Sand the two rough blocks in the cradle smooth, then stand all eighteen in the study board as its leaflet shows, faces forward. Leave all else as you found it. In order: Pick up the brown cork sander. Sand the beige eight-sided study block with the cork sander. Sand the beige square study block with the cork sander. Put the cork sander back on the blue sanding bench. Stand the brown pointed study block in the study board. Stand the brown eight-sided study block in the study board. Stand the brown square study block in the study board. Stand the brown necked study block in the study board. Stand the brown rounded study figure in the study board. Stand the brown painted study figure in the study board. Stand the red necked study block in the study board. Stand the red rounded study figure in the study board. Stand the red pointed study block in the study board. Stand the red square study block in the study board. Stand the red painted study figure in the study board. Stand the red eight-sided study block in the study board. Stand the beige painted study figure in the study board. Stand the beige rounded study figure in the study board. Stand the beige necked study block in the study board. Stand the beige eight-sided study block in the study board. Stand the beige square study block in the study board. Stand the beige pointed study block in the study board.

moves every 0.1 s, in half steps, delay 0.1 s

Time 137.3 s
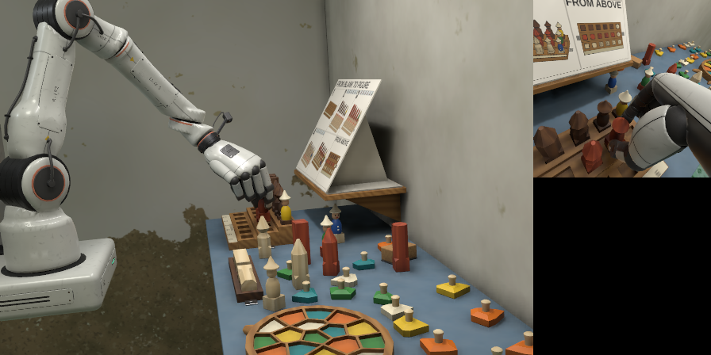C510 R490579646528592526569500427010t522545676i522588678m510564589r485561579l469560572e394459586

hold
hold
hold
R500498496
R500498494
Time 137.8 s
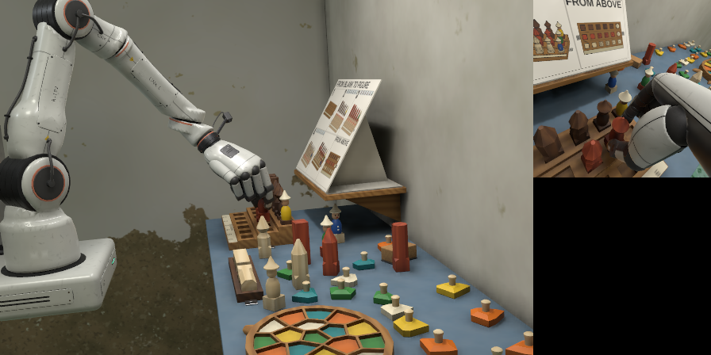C510 R490579646528592526569500427010t523545676i522588678m510564589r485561579l469560572e394459586

hold
hold
hold
R498504500498496498500
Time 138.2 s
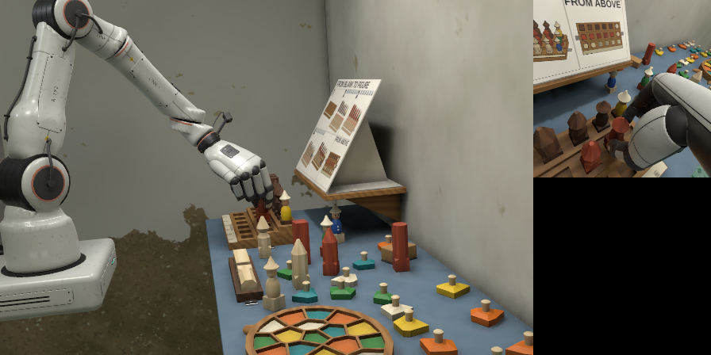C510 R490579646528592526569500427010t523545676i522588678m510564589r485561579l469560572e394459585

R498508500496492498500
R498508498498492498500
R498506496t500512497
R498508496500500500500
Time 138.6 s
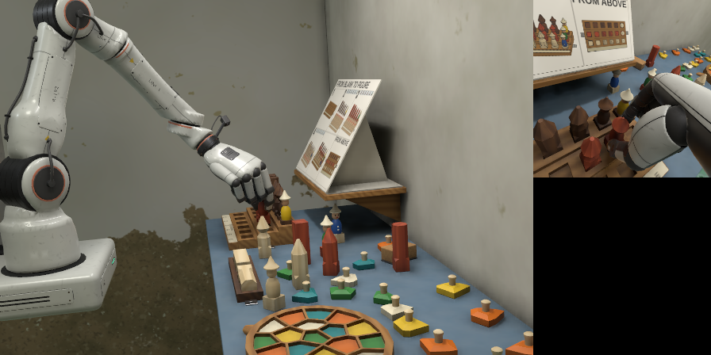C510 R489582646528593526572498431010t523545676i522588678m510564589r485561579l469560572e395459586

R500512498
R500512500
R500512498
R498508498
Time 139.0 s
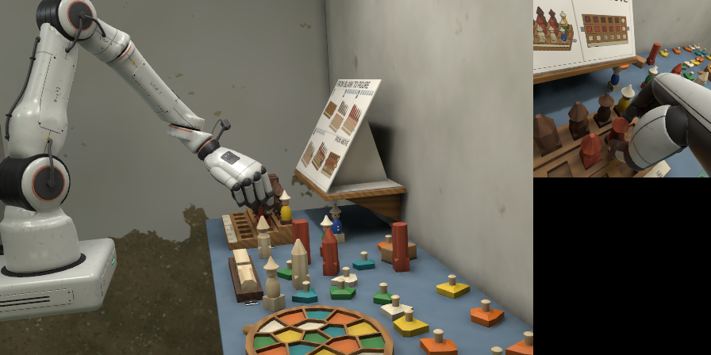C510 R490584646528593525572498431010t522545676i522588678m510564589r485561579l469560572e396460587

R498506498
hold
hold
hold
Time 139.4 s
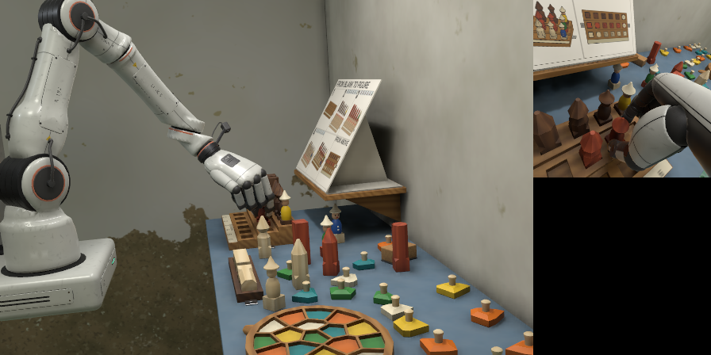C510 R489585646528593525572498431013t522543676i522590678m510564589r485561579l469560572e396460588

Rt501506498i501494498
Rt500501500i500499500
Rt500499500i500501500
Rt500498500i500502500
Rt500498500i500502500
Rt500497500i500502500
Rt500492500i500508500m500497504r500498505l501498505
Rt499491500i499509500m500499505l500498504
Rm499498511r500498510l501497508
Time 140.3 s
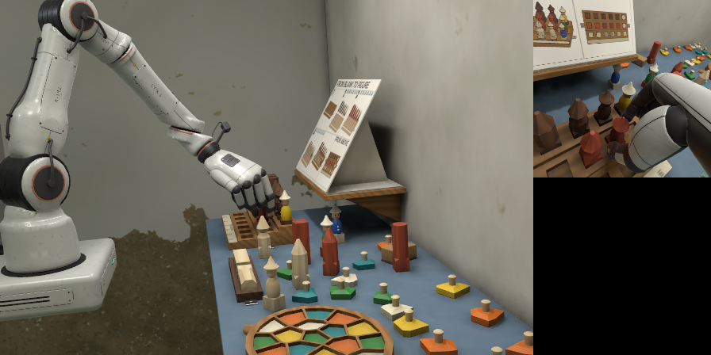C510 R489585646528593525572498431019t522538676i522595678m510563591r485559582l469558574e396460588

Rm499499510r500499507l500499505
Rm499500509r500500505l500500505
Rm500499504r500500503l501500502
R500486498m500500503r500500503l501500502
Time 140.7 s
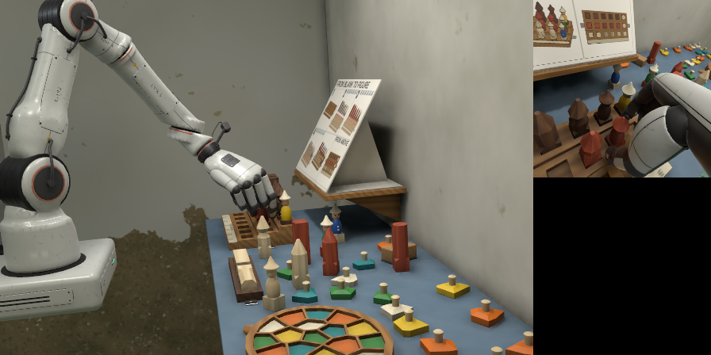C510 R489585646528593525572498431027t521533676i522600678m509561603r486558590l469557581e396460588

R500460498m500501502l501500502
R500436494500498500500m500501502r500499502l500500502
R502420486500496500500
R504426466498488502500l501499501
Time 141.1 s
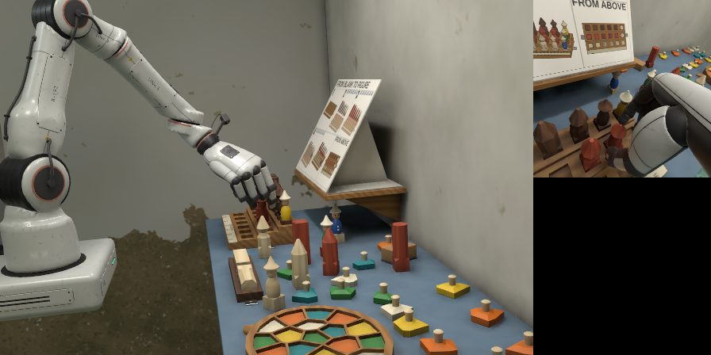C510 R490576646527593526573498431027t521533676i522600678m509562605r486557593l469557583e391457581

R501446438494476506500l501499501
R497470414492468506500
R491484404492466506500
R487492404492466506500
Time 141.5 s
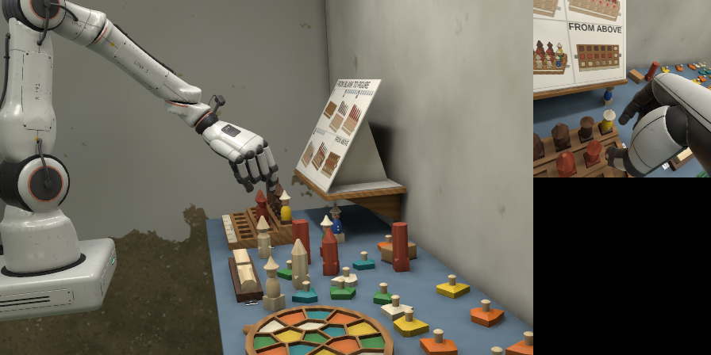C510 R489566628517595526586498449027t521533676i522600678m509561605r486557594l470556584e380454565

R487496406490466504500
R493498412490470502500
R501498424490474502500
R507498432490474502500
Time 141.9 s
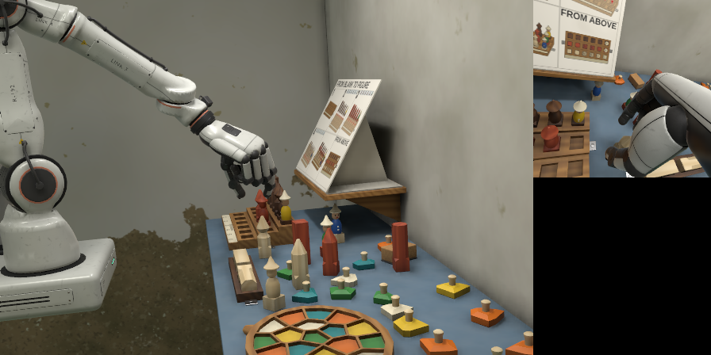C510 R487565609508597523596499472027t521533676i522600678m509561605r486557594l470556584e368454558

R513498444492476502500
R517498450492480502500
R519498454492482500500
R523498456492482500500
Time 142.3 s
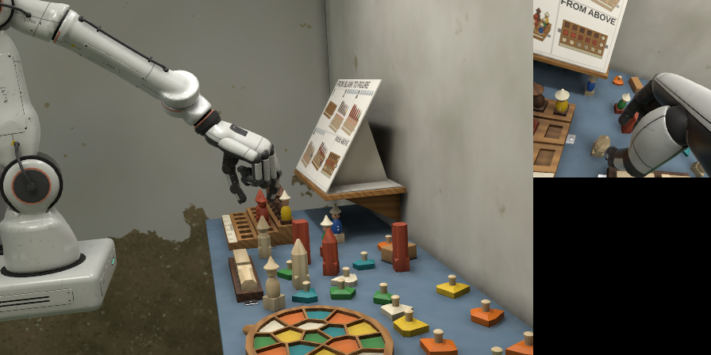C510 R490565599503598519599499487027t521533676i522600678m509561605r486557594l470556584e367454559

R530498458494482500500
R536496458494480498500
R540496458492480498500
R546498457492478500500
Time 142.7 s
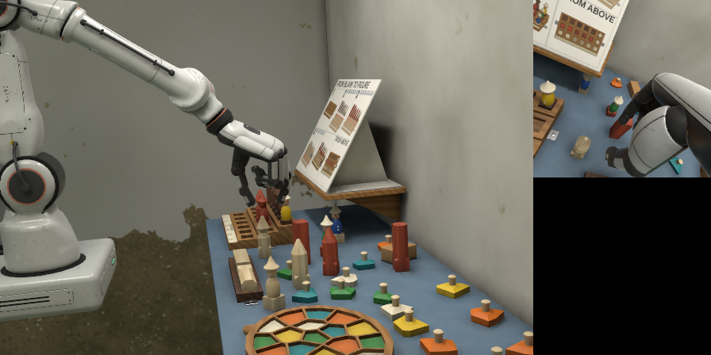C510 R496565590501599515600499501027t521533676i522600678m509561605r486557594l470556584e374454561

R554500457492476500500
R559500455492476498500
R569498449490472496500
R579498443490468496500
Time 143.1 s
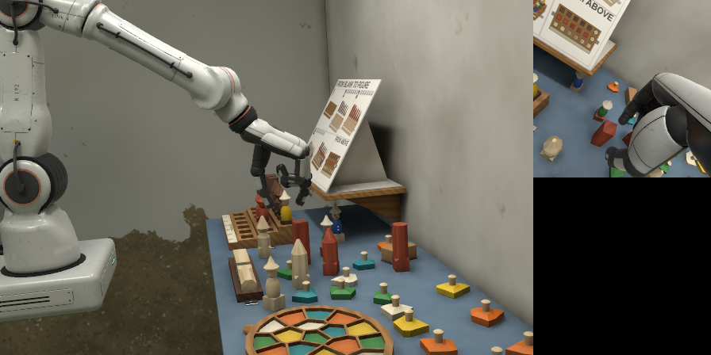C510 R511565579498600507597500523027t521533676i522600678m509561605r486557594l470556584e389454562

R577502441490468496500
R567508443492470496500
R544518457494478496500
R522526474496488496500
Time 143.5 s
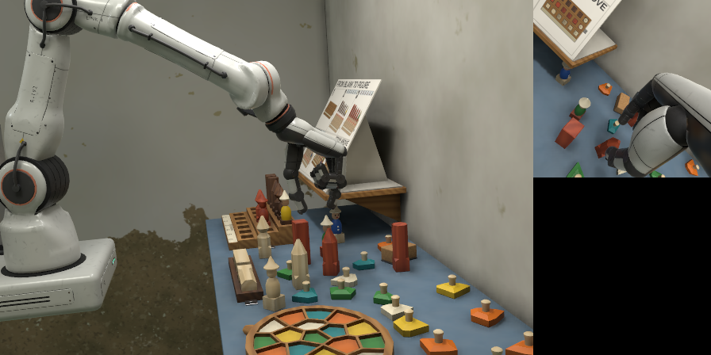C510 R526568567498600501590501544027t521533676i522600678m509561605r486557594l470556584e406459558

R506518490498496496500
hold
R496500500
hold
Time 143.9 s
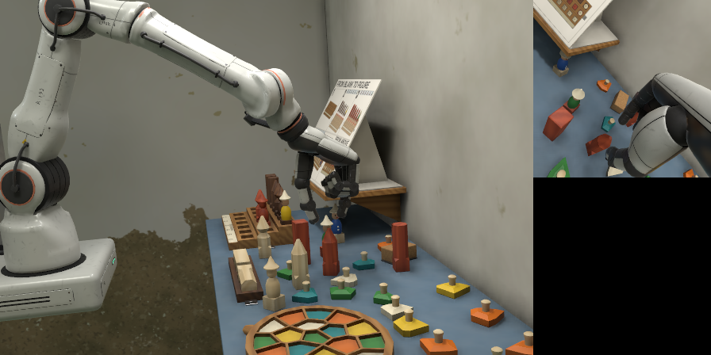C510 R527570565500600500589500546027t521533676i522600678m509561605r486557594l470556584e407460557

hold
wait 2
R498496502
hold
hold
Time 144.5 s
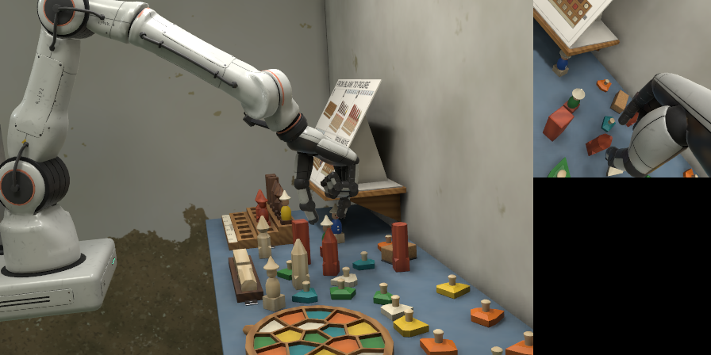C510 R527570566500600500589500546027t521533676i522600678m509561605r486557594l470556584e407460557

hold
R498520498
R500540498
R500556498
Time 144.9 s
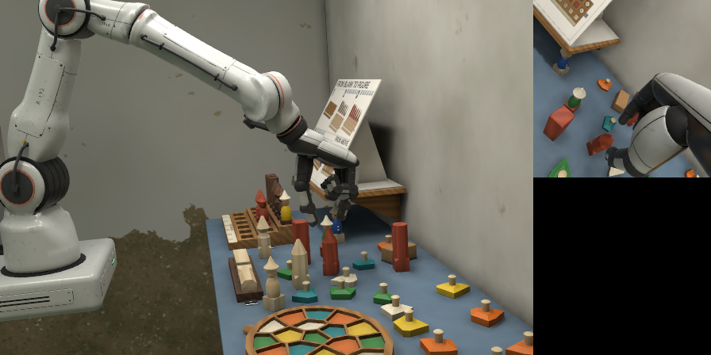C510 R527576566500600500589500546027t521533676i522600678m509561605r486557594l470556584e409460557

R498556498
R498550498
R498538500
R498520500
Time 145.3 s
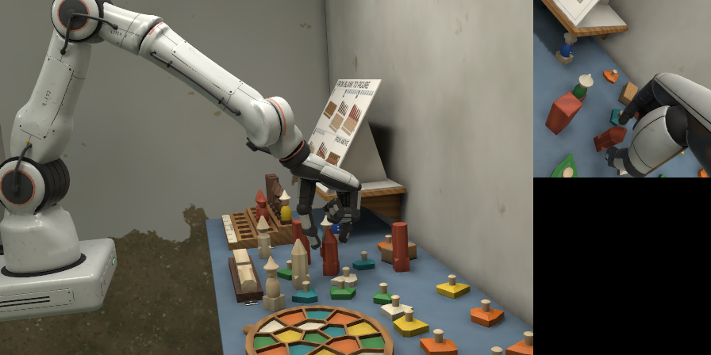C510 R527587566499600500589500546027t521533676i522600678m509561605r486557594l470556584e415463556

hold
hold
hold
Rt500502500i500497500
Rt500508500i500492500
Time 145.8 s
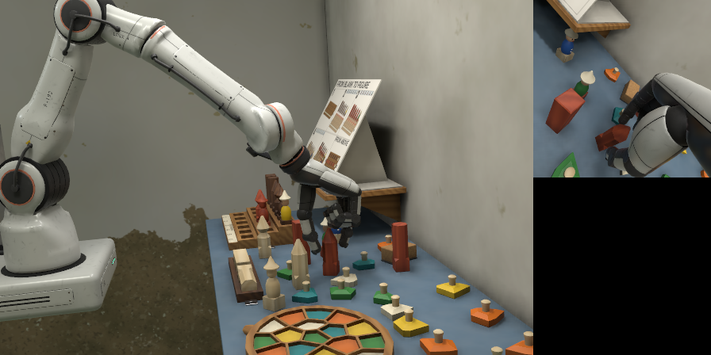C510 R527586565500600500589500546026t521533676i522600678m509561605r486557594l470556584e415463556

Rt500511500i500488500
Rt500501500i500498500
Rt501507499i501492498m500500498r500500498l500500498
Rt500502500i500495499m500501500r501500500l501500500
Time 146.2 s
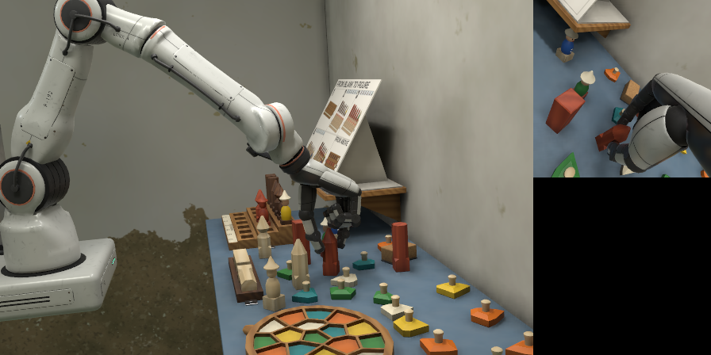C510 R527586565500600500589500546016t521540676i522592678m509562605r486557593l470556584e415463556

Rt501511498i501487497m500500497r500501497l501500498
Rt501517495i502482495m500500495r500500496l501501496
Rt502519494i503481494
Rt502519494i503481494m500500495r500500496l501501496
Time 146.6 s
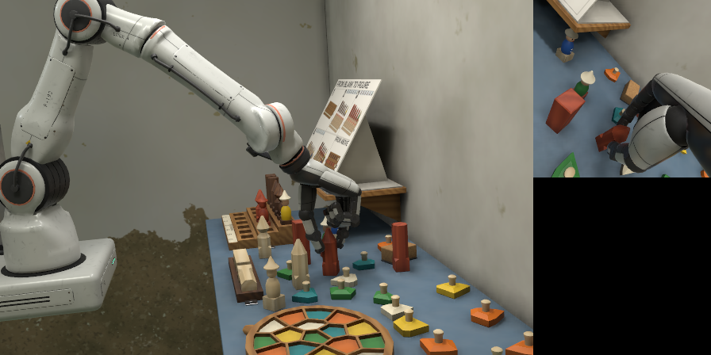C510 R527586565500600500589500546012t521542676i522589678m509562600r486557589l470556580e415463556

Rm500500496r500501496l501501497
Rt501518495m500500496r500501496l500501497
Rm500500496r500501496l500501497
R498494500m500500496r500501496l500501497
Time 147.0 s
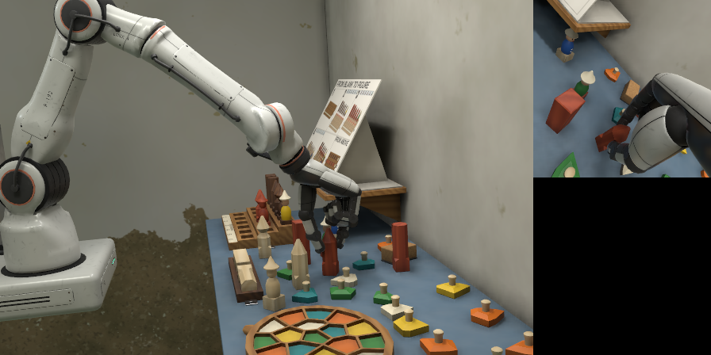C510 R527586565500600500589500546012t521542676i522589678m509562595r486558584l470558576e415463556

R496472502m500500496r499501496l500501497
R496446504500498500500m500500496l500501497
R492420512500492500500m500501497r499502498
R486408524500486500500
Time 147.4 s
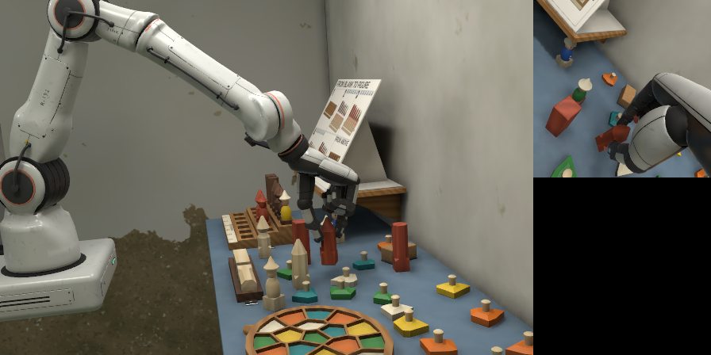C510 R526574567500600500587500549012t521542676i522589678m509563590r486559580l469559573e410461557

R478404538500478500500
R469414550500470502500m500501499r500502499
R463430556500466502500
R459444560502464502500
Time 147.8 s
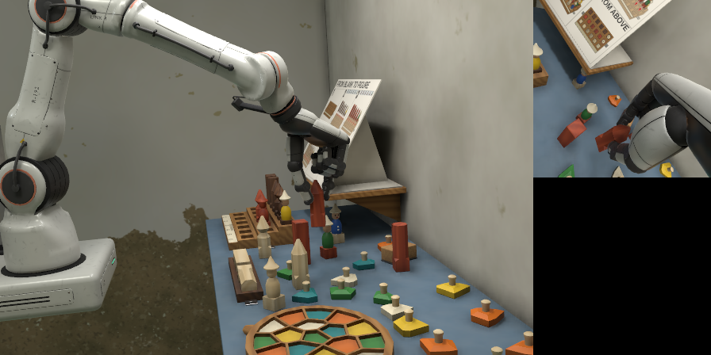C510 R519557578501600499574500567013t521542676i522589678m510564589r486561580l469559572e401457559

R457456563502462502500
R457466563502462502500
R457474561502462502500
R457480561502462502500
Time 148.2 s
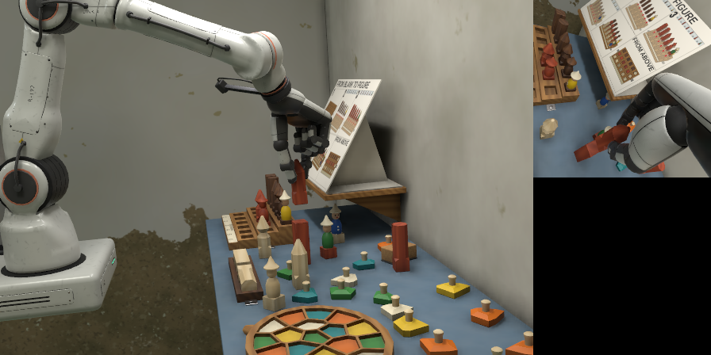C510 R510550592501600499552500585013t521542676i522589678m510564589r486561580l469559572e397456561

R459484562502464502500
R461486564502462504500
R463490564502462504500
R465494564502464502500
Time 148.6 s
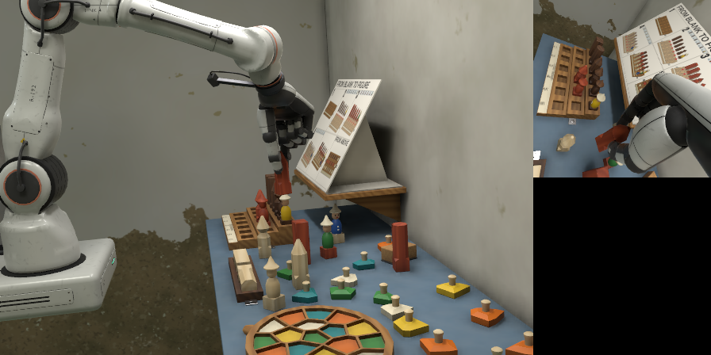C510 R503548604501600500530500595013t521542676i522589678m510564589r486561580l469559572e397456563

R467496564502464502500
R471496566502462502500
R475498568502462502500
R477500570502464502500
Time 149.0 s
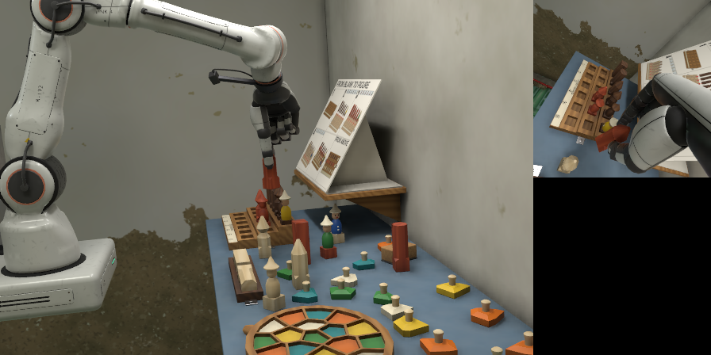C510 R496547618501600500502500600013t521542676i522589678m510564589r486561580l469559572e402458566

R479500570502464502500
R481498572502462502500
R483498572502462502500
R485500572502464502500
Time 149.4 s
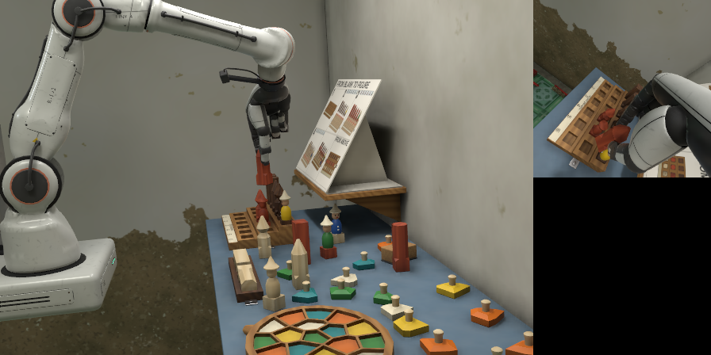C510 R492547634500600500474500597013t521542676i522589678m510564589r486561580l469559572e410461572

R489500572502464500500
R489502574502464500500
R489506574502464502500
R489512574502464502500
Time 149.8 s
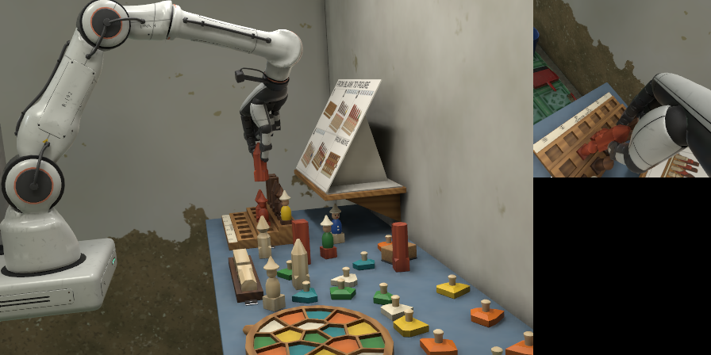C510 R490549653499600500445500584013t521542676i522589678m510564589r486561580l469559572e419468582

R489522572502464500500
R489532570500466500500
R487548566500468500500
R487566558502470500500
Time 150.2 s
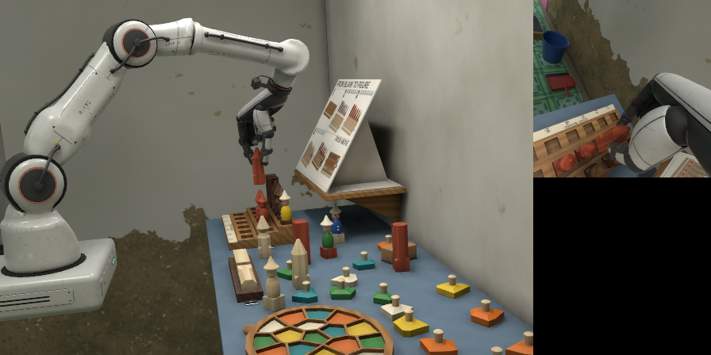C510 R488556667499600499427500569013t521542676i522589678m510564589r486561580l469559572e428479594

R488580538502478500500
R494580518502490500500
R496560504
R498536498
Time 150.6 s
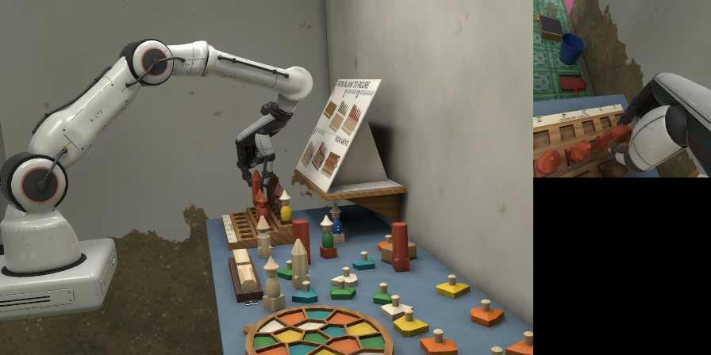C510 R486573673499600500420499560013t521542676i522589678m510564589r486561580l469559572e433486600

R498514496
hold
hold
hold
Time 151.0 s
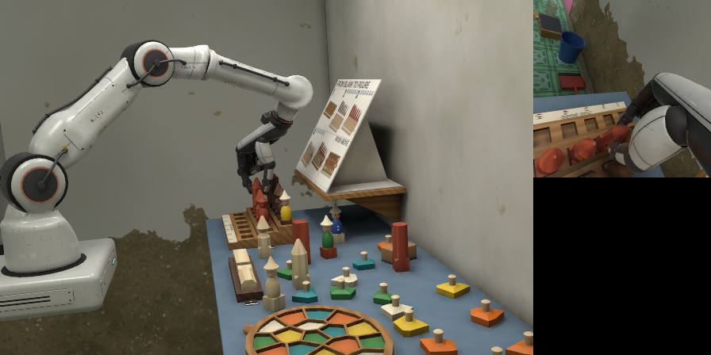C510 R486575673499600500421499561013t521542676i522589678m510564589r486561580l469559572e433486600

hold
hold
R500498496
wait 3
R498504498498500500500
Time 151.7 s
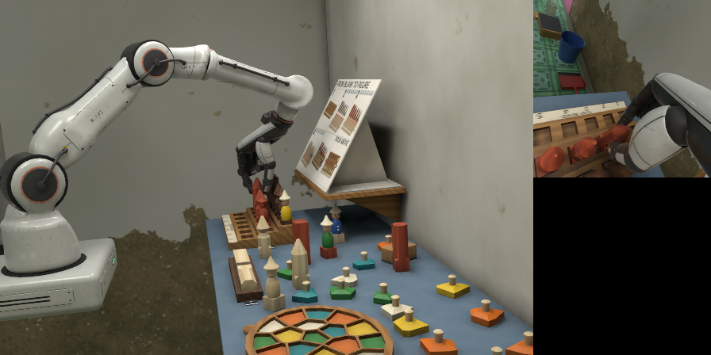C510 R487575673499600500421499561013t521542676i522589678m510564589r486561580l469559572e433486600

R498510498
R498512498
R498508498
R498508498500502500500
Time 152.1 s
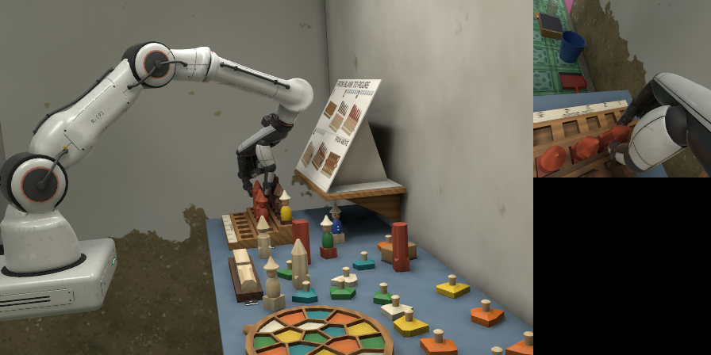C510 R487578673499600499421500561013t521542676i522589678m510564589r486561580l469559572e434487600

R498510498
R498510496500500500500
R498510496
R498508498
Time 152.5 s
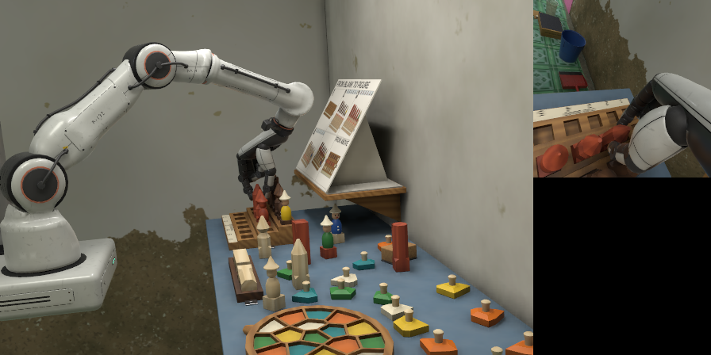C510 R486580672499600499421500561013t521542676i522589678m510564589r486561580l469559572e434488600

R498506498
R498502498
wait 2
Rt501509498i501490497
Rt499500500i500499500
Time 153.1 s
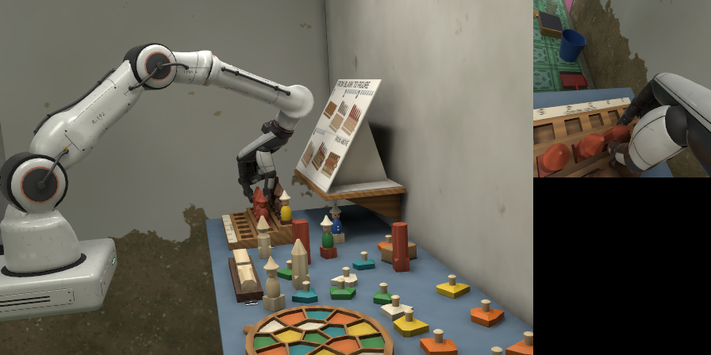C510 R486581673499600499421500561013t521542676i522589678m510564589r486561580l469559572e434488601

Rt500499500i500501500
Rt500499500i500502500
Rt500498500i500502500
Rt500498500i500502500
Rt500494500i500506500m500497504r500497504l500498504
Rt501496500m500497507r500496505
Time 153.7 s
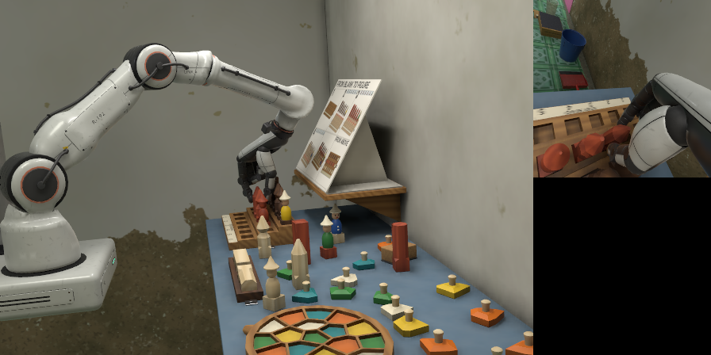C510 R486581672499600499421500561019t521538676i522593678m510563590r486561580l469559573e434488601

Rm499499511r500497510l501497508
Rm499500509l501499506
R498484498m499501507r500500506
R498462498m500499504r500500503l500500502
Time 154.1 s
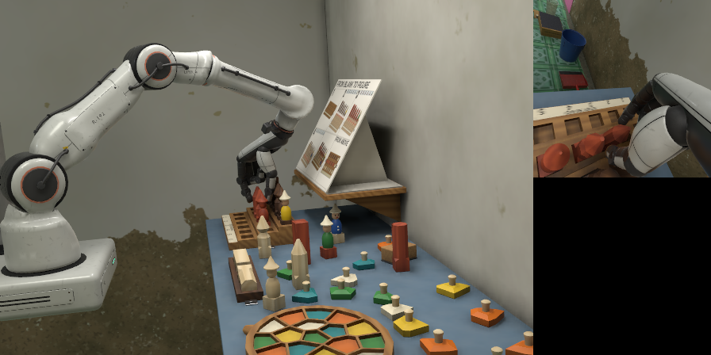C510 R486581672499600499421500561023t522535676i522598678m509561600r486557590l469556581e434488601

R500440496m500500503r500500503l500500502
R500432490500502500500m500501503r500500503l500500502
R504440468500506500500m500501502l501500502
R505460436500512500500
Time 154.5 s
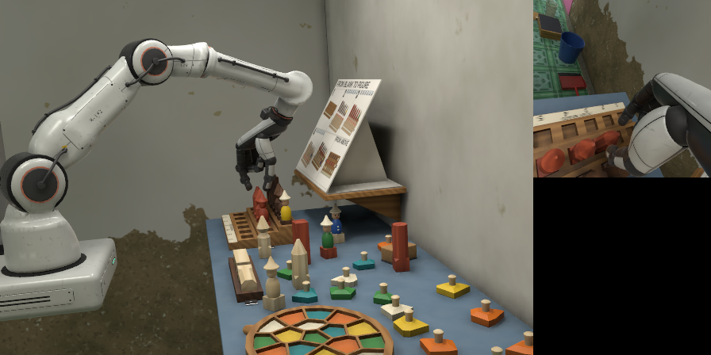C510 R487569671499600500422500562023t522535676i522598678m509561604r486557593l469556583e431483597

R503480412500516502500l501499501
R501492400500520502500
R499498396500520500500
R501498394498520500500
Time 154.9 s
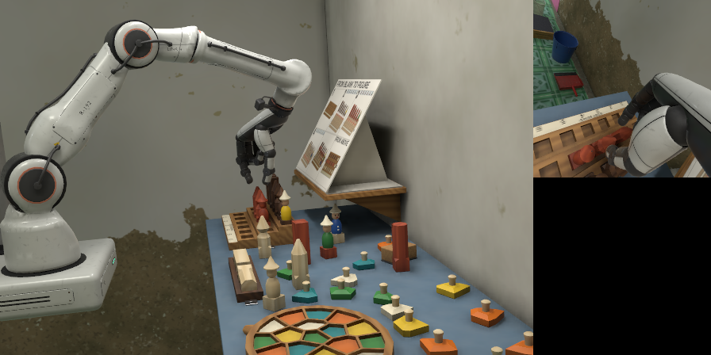C510 R488565649499600501432499573023t522535676i522598678m509562605r486557594l470555584e425472585

R505498394498520500500
R509498396498520500500
R517498396498520500500
R527498400498520502500
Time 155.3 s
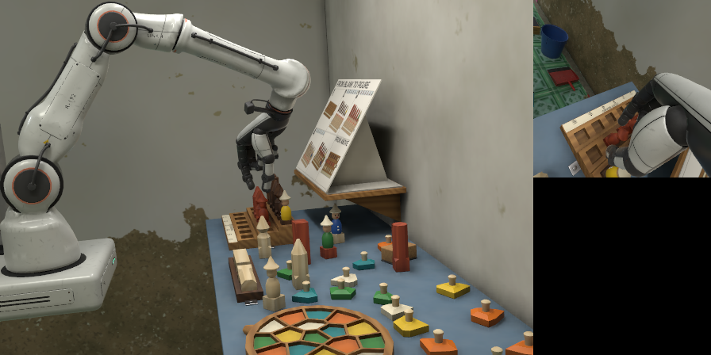C510 R490565626500600501444499583023t522535676i522598678m509562605r486557594l470555584e419466574

R537500402498522502500
R547500405498522500500
R553498411498520498500
R557498413498520498500
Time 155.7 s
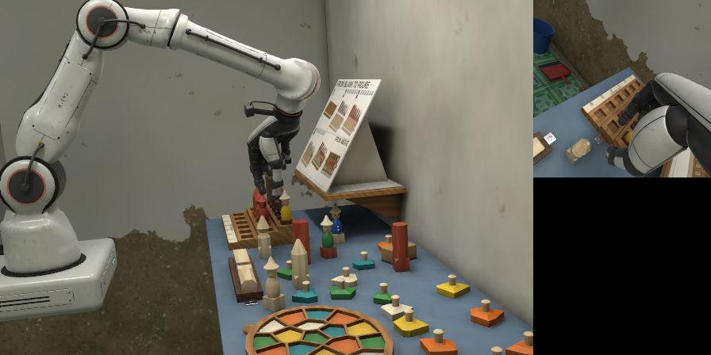C510 R500565606499600501459499591023t522535676i522598678m509562605r486557594l470555584e422467566

R555502413498522500500
R549506417498522500500
R539514434498516498500
R522524458498510498500
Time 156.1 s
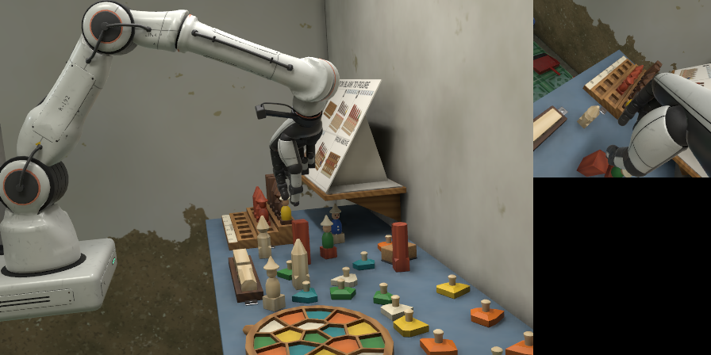C510 R510566590499600501472499596023t522535676i522598678m509562605r486557594l470555584e427470560

R508524480
R500512494
hold
hold
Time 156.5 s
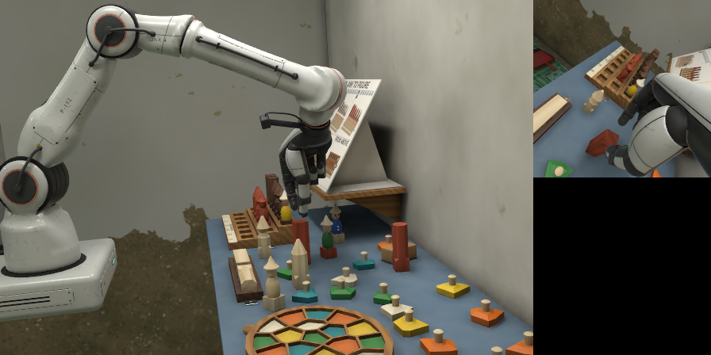C510 R512570586499600501475499597023t522535676i522598678m509562605r486557594l470555584e428471559

hold
hold
hold
R498500502
hold
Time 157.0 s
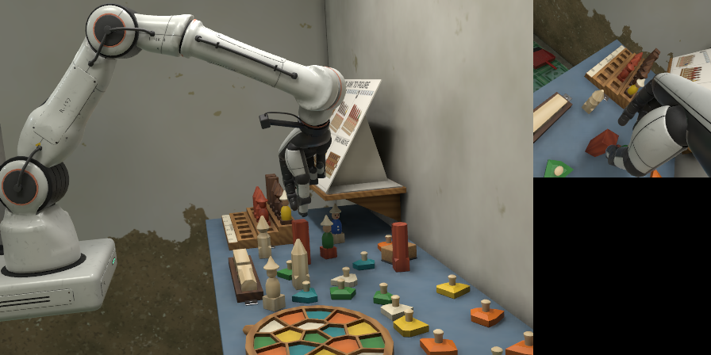C510 R512570586500600500475500597023t522535676i522598678m509562605r486557594l470555584e428471559

hold
hold
R500510500
R502524500500502498500
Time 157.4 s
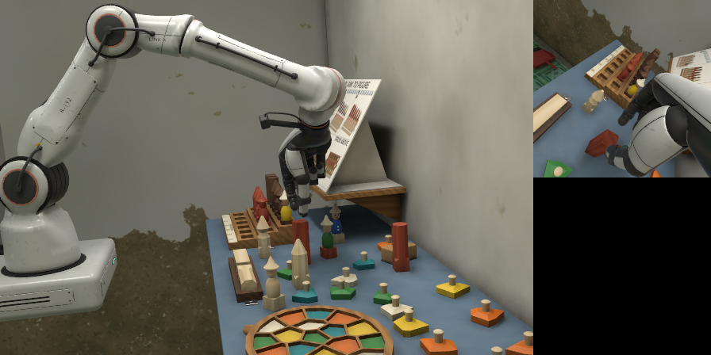C510 R512571586500600500475500597023t522535676i522598678m509562605r486557594l470555584e429471559

R500536500
R500538500
R500532500
R498522498
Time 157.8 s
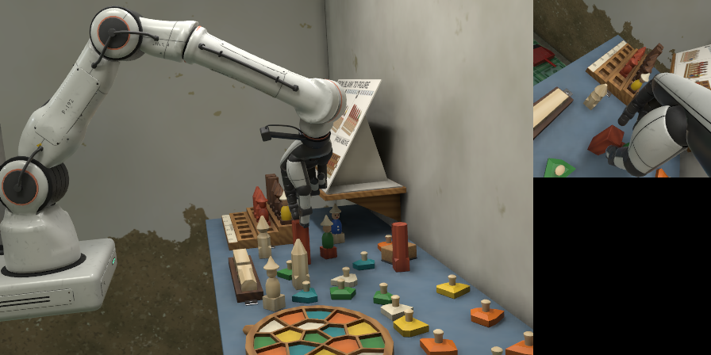C510 R513579587500600500476500597023t522535676i522598678m509562605r486557594l470555584e431473559

R496510498
R498502498500502500500
hold
hold
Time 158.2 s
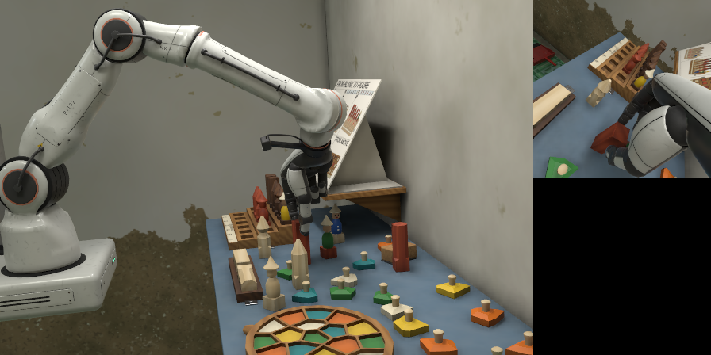C510 R513581586500600500477500597023t522535676i522598678m509562605r486557594l470555584e431473559

R498498500t500501500i500498500
Rt500507500i500492500
Rt500500501i500499500
Rt500505499i500495499m500500499r500500498l500501499
Rt499500500i499498500m500500501r500499500l500500501
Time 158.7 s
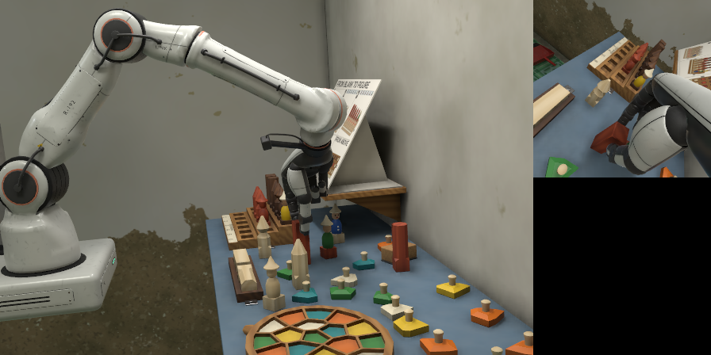C510 R513581586500600500477500597018t522538677i522594678m509562605r486557594l470555584e431473559

Rt500504500i499496500r500499500l500500501
Rr500500501
Rt500504500i500495500
Rt500504500
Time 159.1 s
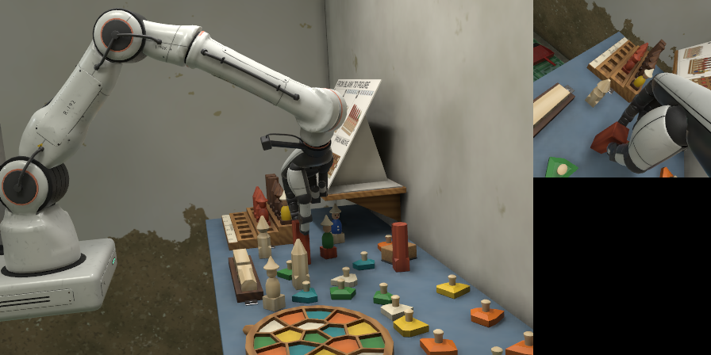C510 R513581586500600500477500597014t521541677i521591678m509561606r486557594l470555585e431473559

Rt500506498i501494498m500500499r500500499l501500499
Rt501513497i502487496m500500496r500500496l501500496
Rt502518495i503483494m500499495
Rt502519495i503483495m500500495r500500496l501501496
